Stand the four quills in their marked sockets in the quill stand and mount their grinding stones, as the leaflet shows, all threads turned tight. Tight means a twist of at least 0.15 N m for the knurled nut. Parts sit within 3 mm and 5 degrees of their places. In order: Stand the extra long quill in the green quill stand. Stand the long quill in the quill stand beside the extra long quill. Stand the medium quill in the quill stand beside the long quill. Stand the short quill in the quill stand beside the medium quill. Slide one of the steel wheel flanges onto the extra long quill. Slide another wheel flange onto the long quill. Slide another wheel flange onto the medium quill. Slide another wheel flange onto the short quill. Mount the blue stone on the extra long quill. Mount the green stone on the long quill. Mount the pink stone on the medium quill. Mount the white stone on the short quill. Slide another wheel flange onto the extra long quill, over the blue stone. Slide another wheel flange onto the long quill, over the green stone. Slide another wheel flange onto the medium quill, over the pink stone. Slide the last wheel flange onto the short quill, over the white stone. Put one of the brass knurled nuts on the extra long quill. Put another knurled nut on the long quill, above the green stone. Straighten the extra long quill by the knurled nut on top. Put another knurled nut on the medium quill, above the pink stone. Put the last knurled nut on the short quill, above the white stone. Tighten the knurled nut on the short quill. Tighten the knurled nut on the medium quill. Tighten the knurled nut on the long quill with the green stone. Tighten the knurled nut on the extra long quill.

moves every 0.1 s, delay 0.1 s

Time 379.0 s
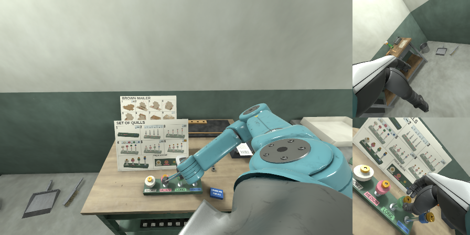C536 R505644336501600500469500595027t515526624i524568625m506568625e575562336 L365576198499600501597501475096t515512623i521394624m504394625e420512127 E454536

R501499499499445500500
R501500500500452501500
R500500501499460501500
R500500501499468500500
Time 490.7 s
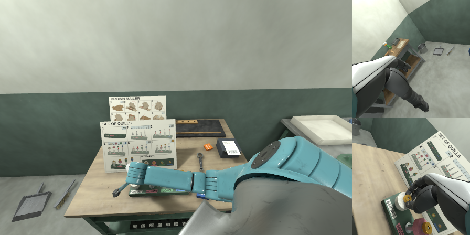C536 R450654334500600500448500585009t510536623i524562625m505558623e536610305 L365576198499600501597501475096t515512623i521394624m504394625e420511127 E454536

hold
hold
hold
R500500500500499500500t512521492i497486495m500494498
R500500500500497500500t507510497i499493498m500497499
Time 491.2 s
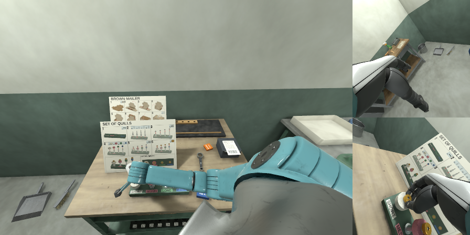C536 R450654334499600500445500584010t511536623i524563625m505558623e537610306 L365576198499600501597501475096t515512623i521394624m504394625e420511127 E454536

Rt500499500i500501500m500501500
hold
Rt501499500i499502500m500502500
Rt501498500i500502500m500502500
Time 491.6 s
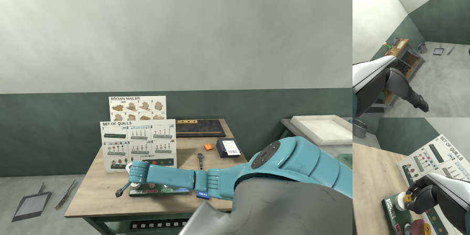C536 R450654333499600500444500583014t509534623i524565626m505560624e537609306 L365576198499600501597501475096t515512623i521394624m504394625e420511127 E454536

Rt501497500i500503500m500503500
hold
R500499500t503493501i500503500m500505501
R500495500t505492501m501505501
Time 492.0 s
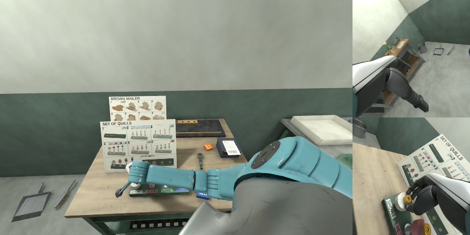C536 R450654333499600500444500583021t511530623i524568626m505563624e537610306 L365576198499600501597501475096t515512623i521394624m504394625e420511127 E454536

R500481500t505493501i500501500m501505501
R500467500t503498501
R500459500
R499456500t500501500
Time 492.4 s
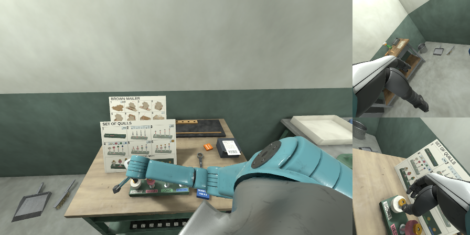C536 R450642333499600500444499583030t515524624i524569626m506568625e536608308 L365576198499600501597501475096t515512623i521394624m504394625e420511127 E454536

R499454501
R499453500e486490514
R500454500e484488515
R500455500
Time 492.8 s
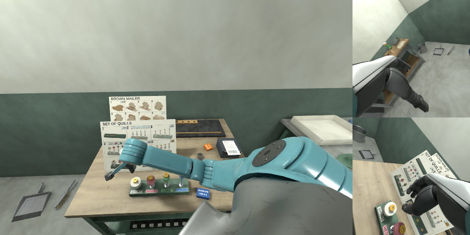C536 R449622333499600500444499583029t515525624i524569626m506568625e530604313 L365576198499600501597501475096t515512623i521394624m504394625e420511127 E454536

R500459500
R500466500
R500481500
R500493500
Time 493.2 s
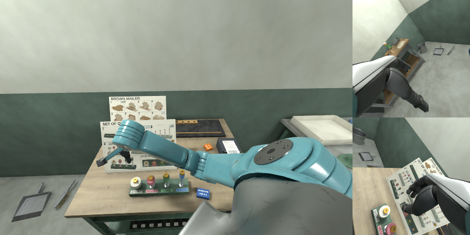C536 R450608333499600500444500583029t515525624i524569626m506568625e524601317 L365576198499600501597501475096t515512623i521394624m504394625e420511127 E454536

hold
hold
hold
hold
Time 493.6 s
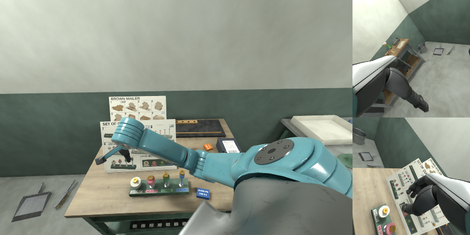C536 R450608333499600500444500583029t515525624i524569626m506568625e524601317 L365576198499600501597501475096t515512623i521394624m504394625e420511127 E454536

hold
hold
hold
hold
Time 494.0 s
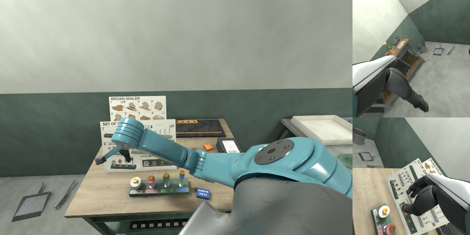C536 R450608333499600500444500583029t515525624i524569626m506568625e524601317 L365576198499600501597501475096t515512623i521394624m504394625e420511127 E454536

hold
hold
hold
hold
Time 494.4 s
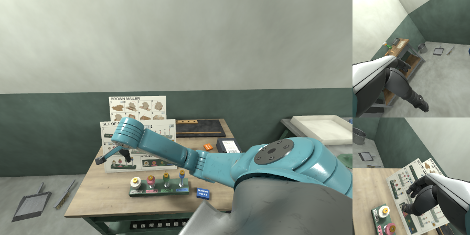C536 R450608333499600500444500583029t515525624i524569626m506568625e524601317 L365576198499600501597501475096t515512623i521394624m504394625e420511127 E454536

done
